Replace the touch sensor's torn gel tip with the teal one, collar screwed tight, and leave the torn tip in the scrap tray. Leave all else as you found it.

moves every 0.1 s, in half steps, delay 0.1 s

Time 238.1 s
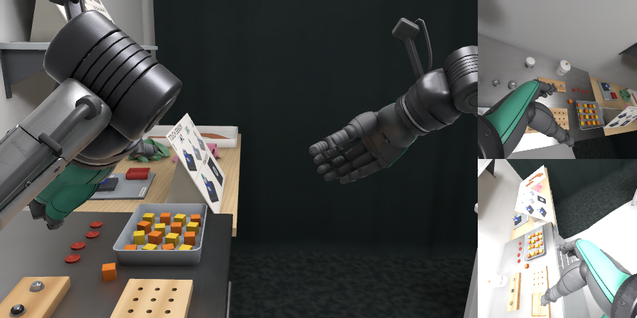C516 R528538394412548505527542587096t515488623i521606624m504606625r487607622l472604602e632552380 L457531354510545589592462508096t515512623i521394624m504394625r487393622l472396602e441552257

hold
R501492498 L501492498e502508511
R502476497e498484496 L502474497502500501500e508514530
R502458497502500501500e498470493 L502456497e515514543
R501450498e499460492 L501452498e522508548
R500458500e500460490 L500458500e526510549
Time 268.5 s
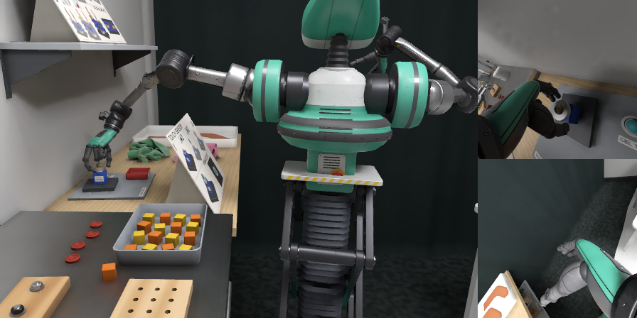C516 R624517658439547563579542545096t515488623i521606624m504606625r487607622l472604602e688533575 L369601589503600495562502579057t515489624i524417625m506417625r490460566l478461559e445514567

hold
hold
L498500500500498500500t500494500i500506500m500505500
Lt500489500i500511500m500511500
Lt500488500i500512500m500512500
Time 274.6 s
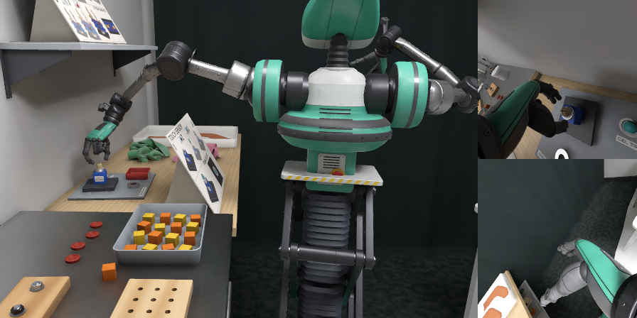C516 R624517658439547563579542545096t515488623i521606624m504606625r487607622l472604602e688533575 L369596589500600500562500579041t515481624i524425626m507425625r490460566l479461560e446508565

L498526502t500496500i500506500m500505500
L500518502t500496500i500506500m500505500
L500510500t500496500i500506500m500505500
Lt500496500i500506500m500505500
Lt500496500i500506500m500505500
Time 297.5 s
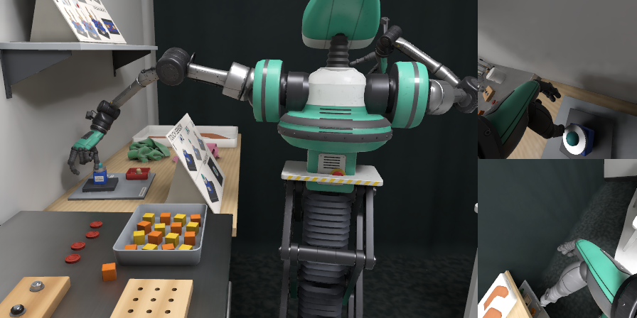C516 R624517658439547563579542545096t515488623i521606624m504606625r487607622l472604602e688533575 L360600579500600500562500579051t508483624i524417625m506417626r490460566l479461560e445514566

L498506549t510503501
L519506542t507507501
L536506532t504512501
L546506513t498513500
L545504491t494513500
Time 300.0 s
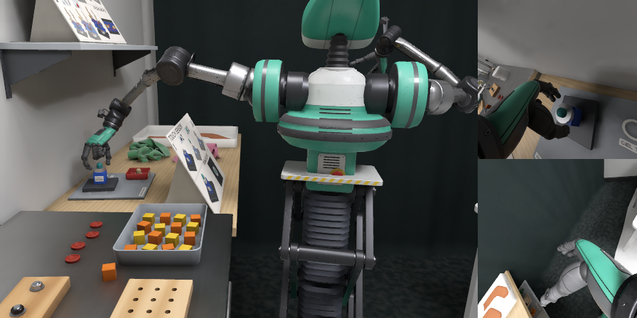C516 R624517659439548563579542545096t515488623i521606624m504606625r487607622l472604602e688533575 L369600589502600495561502579059t514491624i524417625m506417626r490460566l479461560e445512568

L500516502
L500508500500500500500t500499500
hold
hold
hold
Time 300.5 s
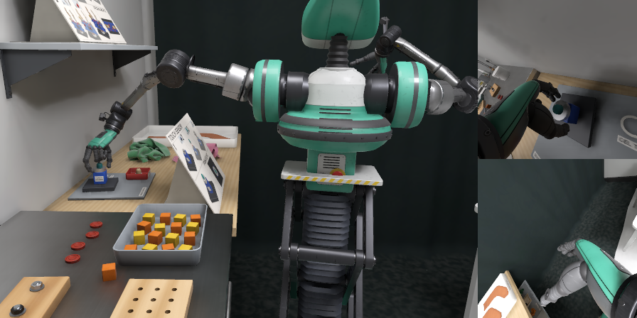C516 R624517658439547563579542545096t515488623i521606624m504606625r487607622l472604602e688533575 L369602589503600495562503579058t515490624i524417625m506417626r490460566l479461560e445513568

hold
L498502500
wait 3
L500500500500498500500t500494500i500506500m500506499
Lt500489500i500511500m500512499
L498500500t500488500i500512500m500512500
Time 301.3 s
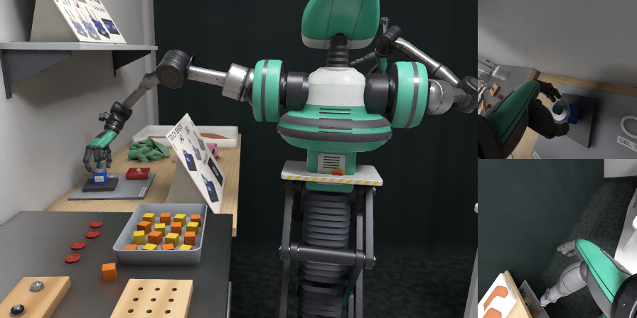C516 R624517658439547563579542545096t515488623i521606624m504606625r487607622l472604602e688533575 L369602589503600495561502579046t515484624i524423625m506423625r490460566l479461560e445514569

L498500500500502500500t500489500i500512500m500512500
Lt500497500i499502500m500501500
Lt502485496i498507498m500505497r500500498l500499498
Lt503473492i498512496m500510495r500500497l501500497
L498500502500502500500t503470491i498515496m500512495r500500497l501500497
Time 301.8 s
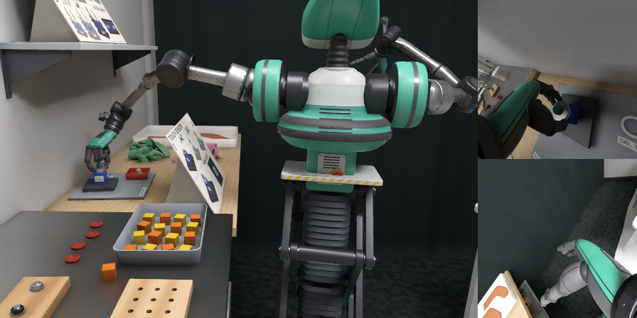C516 R624517658439548563579542545096t515488623i521606624m504606625r487607622l472604602e688533575 L369602589503600495562502579036t515479624i524428625m506429625r490460564l479461558e445513568

L498500500500516500500t503469490i498518495m499515495r500500497l501500497
L498500500500532500500r500500497
L500500500500540500500r500500497l500500498
L498500500500542500500t500469491i498517496r500500497l500500498e511464489
L498500500500542500500
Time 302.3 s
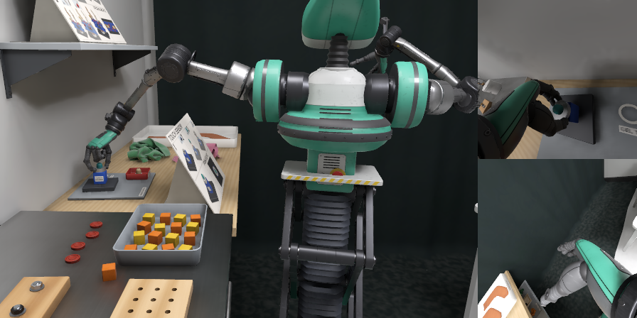C516 R624517658439547563579542545096t515488623i521606624m504606625r487607622l472604602e688533575 L369602589501600494580502560035t518479624i523428625m505430625r490460560l479461554e446507566

L498500502500542500500m501513496r500499497l500499498
L498500502500542500500
L498500502500540500500t497469490
L498500502500526500500r500499499l500499499
hold
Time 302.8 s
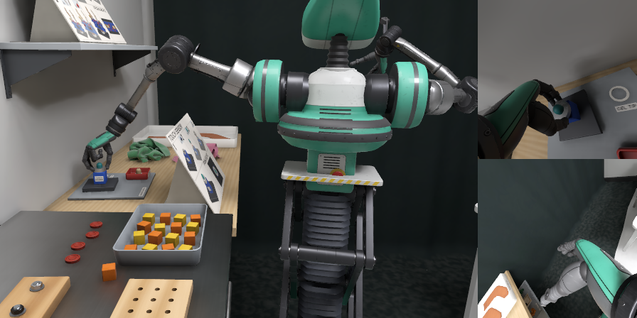C516 R624517658439547563579542545096t515488623i521606624m504606625r487607622l472604602e688533575 L369602589500600494595502532035t519479624i523428626m505430625r490459557l478459552e448502562

Lt494470490r499499499l500499499
hold
L498500502500504500500
L500500502500516500500t493470490r500499499
L500500502500528500500
L500500502500536500500t492470490i499518495
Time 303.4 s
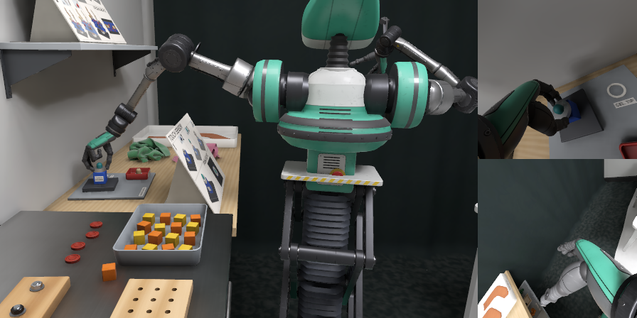C516 R624517658439547563579542545096t515488623i521606624m504606625r487607622l472604602e688533575 L369602589499600494597502523035t520479624i523427626m504431625r490457556l478458551e449500561

L500500502500536500500
L498502504500526500500t489470489
Lt498472491i498519495m501510496
hold
L501500512502502500500t510476493i497523494m501512496
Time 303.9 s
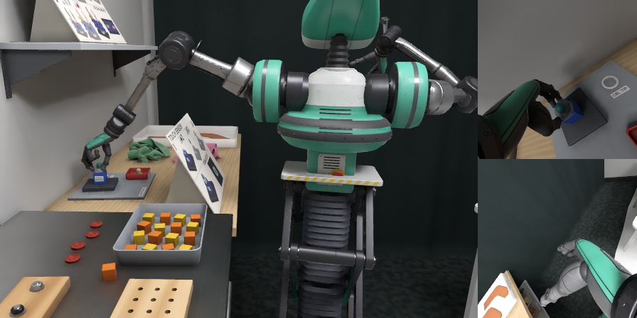C516 R624517658439547563579542545096t515488623i521606624m504606625r487607622l472604602e688533575 L368602587498600493600503507018t501466620i524430625m505436623r490457556l478458551e449499559

Lt515479494i497520495m500512496
hold
Lt513484495m499511495
Lt513494500i498512497m500504498r500501502l500501501
L506504513t509512504i499497499m501490501r500501504l501502506
Lt508526505i500487500m501482502r500502508l501502505
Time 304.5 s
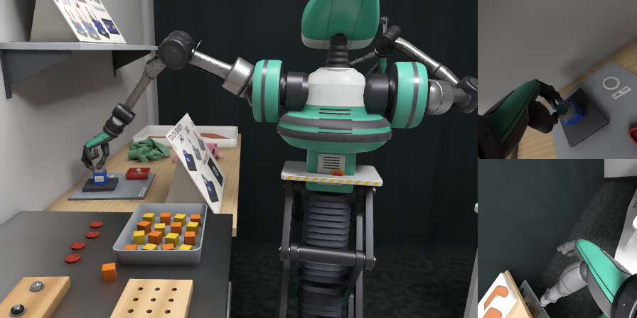C516 R624517658439547563579542545096t515488623i521606624m504606625r487607622l472604602e688533575 L368601587497600493600503506012t502461619i524430626m506436624r490458558l478460553e449499559

Lt508530505i500486500m501480502r500501505
L505508509502492500500t509529503m500488500l500500502
L500506502500482500500t511516501i500497500r500500502
L496504500500474500500t506502500l500500502
L498502500500468500500t502496500r500500502
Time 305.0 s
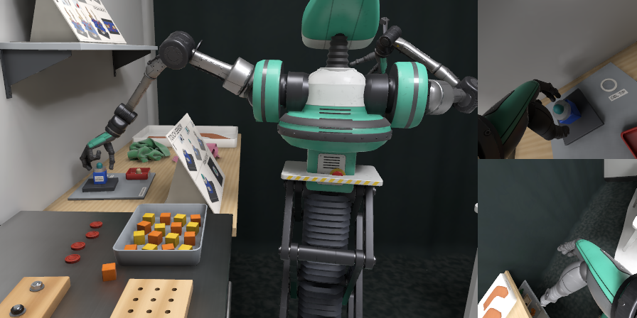C516 R624517659439548563579542545096t515488623i521606624m504606625r487607622l472604602e688533575 L369602589498600494599503516062t516494624i524417626m506417625r490460564l478461558e449500560

L500502500500464500500r500500502l500500502
L500500500500462500500
L498502502498462498500l501500501
L498502502498464498500
L498504502500464500500
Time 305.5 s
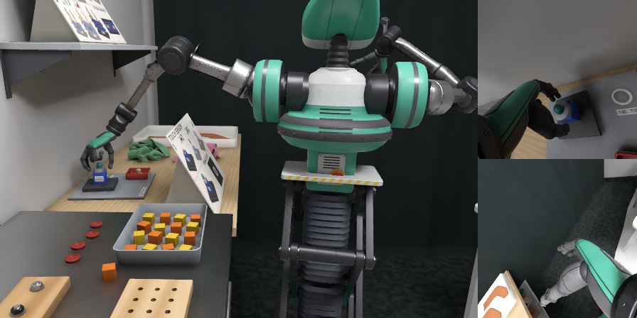C516 R624517659439547563579542545096t515488623i521606624m504606625r487607622l472604602e688533575 L369602589501600494588502547058t515490624i524417626m506417625r490460566l479461560e447504564

L498502500500464500500
L498500500500464500500
L500502502498464500500
L498502502498468500500
L498502502500474500500
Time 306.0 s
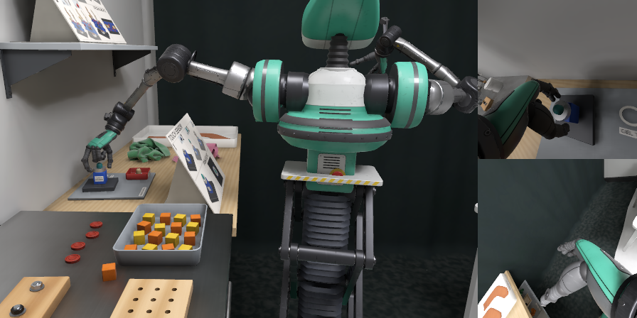C516 R624517658439547563579542545096t515488623i521606624m504606625r487607622l472604602e688533575 L369602589502600494569503572058t515490624i524417626m506417625r490460566l479461560e446511568

L498500500500482500500
L500500500500488500500
hold
hold
hold
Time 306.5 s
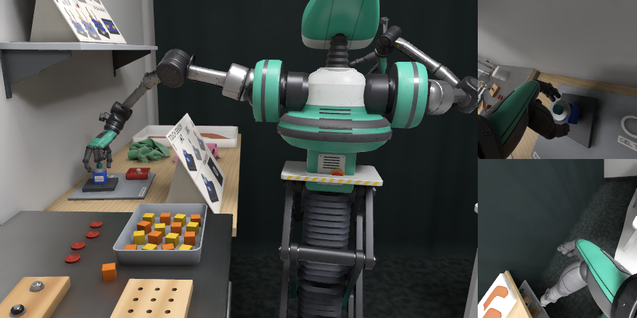C516 R624517658439547563579542545096t515488623i521606624m504606625r487607622l472604602e688533575 L369602589503600495562503578058t515490624i524417626m506417625r490460566l479461560e445513569

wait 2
L498502502500498500500t500494500i500504499m500505500
Lt500488500i500510499m500511500
Lt500488500i500512500m500512500
Lt500490500i500512500m500512500
Lt500502500m500501500
L498500502500502500500t501490498i499503499m500504498r500500499l500500499
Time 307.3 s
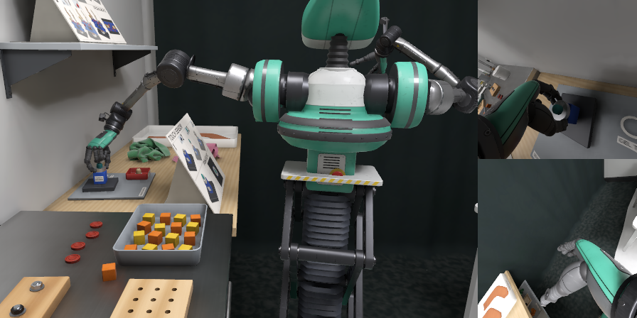C516 R624517658439547563579542545096t515488623i521606624m504606625r487607622l472604602e688533575 L369602589502600495561503579038t515481625i524428626m506428626r490460566l479461560e445514569

Lt502477494i498507497m500509496r500500497l500500497
L500500502500502500500t502472493i498510497m500511496
L498500500500514500500t502474493r500500497l501500497
L498500500500528500500t502472492i499514497m499514495r500500497
L500500500500534500500t502471491i499515497m499515495r500500497l501499498
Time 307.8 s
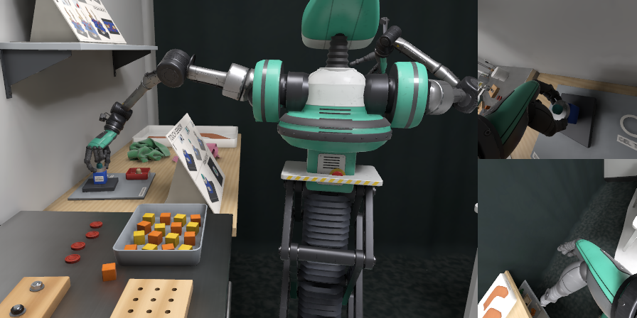C516 R624517659439548563579542545096t515488623i521606624m504606625r487607622l472604602e688533575 L369603590502600495567502574036t516479624i523428625m506428625r490460562l479461556e446511568

L500500500500536500500t500469490m500515495r500500497l500500498
L498500502500536500500t498469490i499515496l500500498
L498500502500534500500t495470490i499516496r500499497l500500498
L498500502500524500500
Lt490470491m501512496l500499498
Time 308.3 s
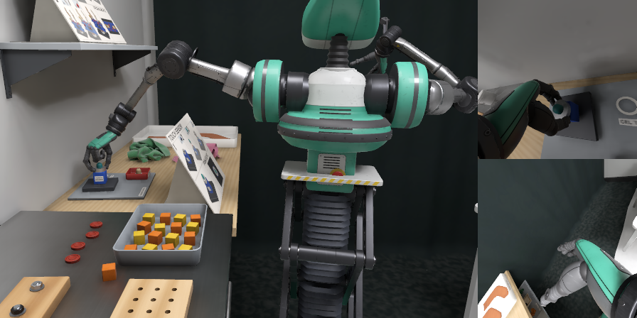C516 R624517658439547563579542545096t515488623i521606624m504606625r487607622l472604602e688533575 L369603589501600494585502552034t524478624i523428625m505431625r490459558l479460553e447505565

Lt488470491r500499498
hold
Lt496478494i499512497m501509497l500499500
L497498504t502492498i500504499m500503499r500500501l500500501
Lt507501500i500499500m500499500r500501501
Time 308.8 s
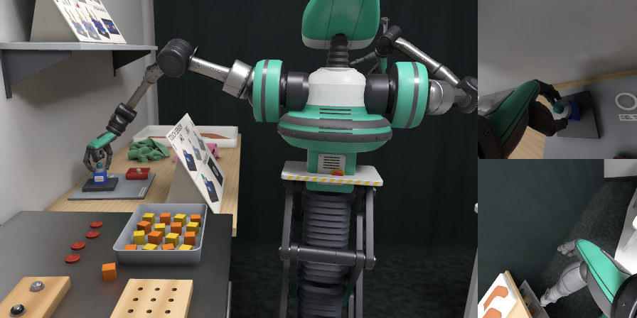C516 R624517658439547563579542545096t515488623i521606624m504606625r487607622l472604602e688533575 L370603589501600494586503550035t518479624i524427625m505431625r490458556l478459551e447505564

L495498507t506501500i500499500m500498500l500501500
L495496507t505501500i500498500m500498500
L498488504t502501500i500498500m500498500
L500478502t500505500i500495500m500494500r500500501l501500501
L500468502t496510500i500490500m501487500r500502503
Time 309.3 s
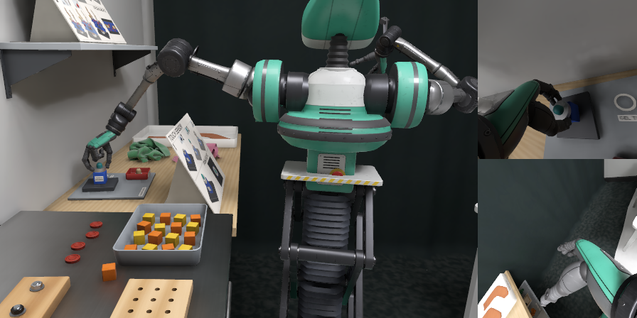C516 R624517659439548563579542545096t515488623i521606624m504606625r487607622l472604602e688533575 L369601589500600494587503550041t524482624i524424625m505427625r491459557l478460551e448503564

L500460500t494512500i500487500m501485500r500501506l501501505
L502444500t494508500i500492500m501491500r500500504l500501504
L506432499t496504500r500500503
L520420498t497501500r500500502l500500502
L536418494
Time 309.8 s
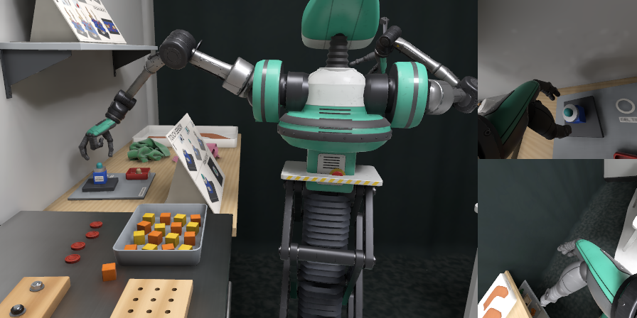C516 R624517659439548563579542545096t515488623i521606624m504606625r487607622l472604602e688533575 L370587589500600494587503550067t517495624i524412625m506412625r491460563l478461556e452494559

L539424493r500500502l500500502
L534438494l500500502
L522458497r499499501
L514476498r499499501
L506490499
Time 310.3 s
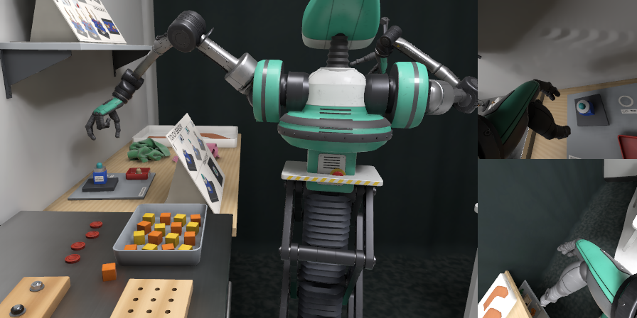C516 R624517658439547563579542545096t515488623i521606624m504606625r487607622l472604602e688533575 L378571588500600494587503550067t515495624i524412625m506412625r490460565l478461559e459484553

hold
hold
hold
hold
hold
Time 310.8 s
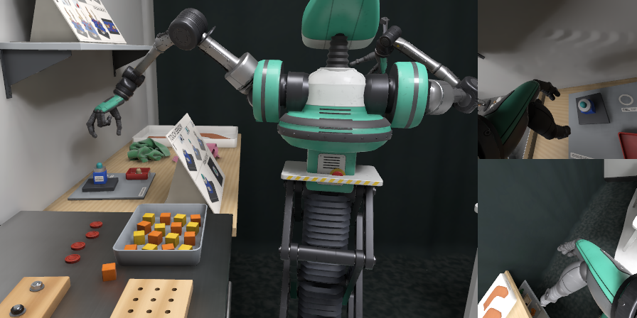C516 R624517658439547563579542545096t515488623i521606624m504606625r487607622l472604602e688533575 L379570588501600494587502550067t515495624i524412625m506412625r490460566l478461559e459484553

hold
hold
hold
hold
hold
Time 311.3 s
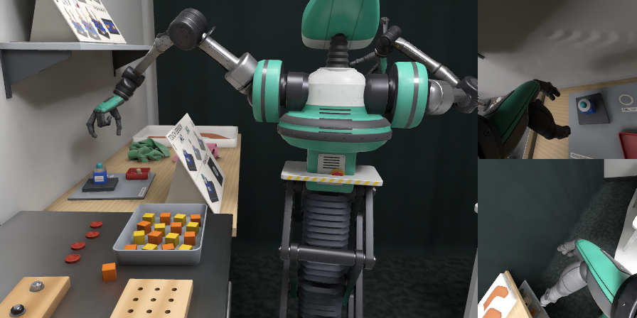C516 R624517658439547563579542545096t515488623i521606624m504606625r487607622l472604602e688533575 L379570587501600494587502550067t515495624i524412625m506412625r490460566l478461559e459484553

hold
